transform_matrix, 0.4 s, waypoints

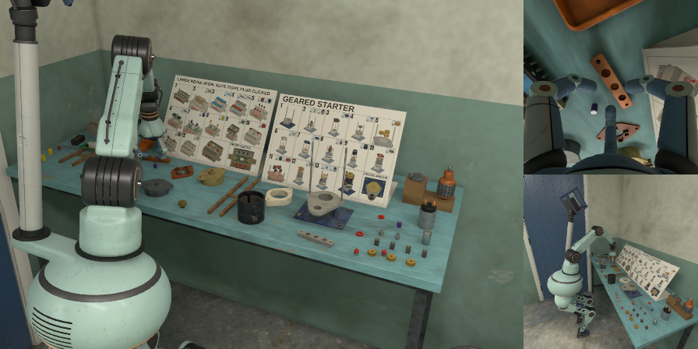R 496 285 22, 6 1 -100, 63 -77 3, 44, tips 0 -30 133, 26 15 133, -26 15 133. Base. Camera -867 -783 783, 81 38 -44, 43 -90 1
matrix: 0.770 0.635 0.063 0.496 0.636 -0.772 0.008 0.285 0.054 0.034 -0.998 0.022; gripper: 0.044; thumb: 0.000 -0.030 0.133; index: 0.026 0.015 0.133; middle: -0.026 0.015 0.133
base: 0.000 0.000 0.000

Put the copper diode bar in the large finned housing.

matrix: 0.769 0.636 0.063 0.498 0.637 -0.771 0.007 0.284 0.053 0.035 -0.998 0.002
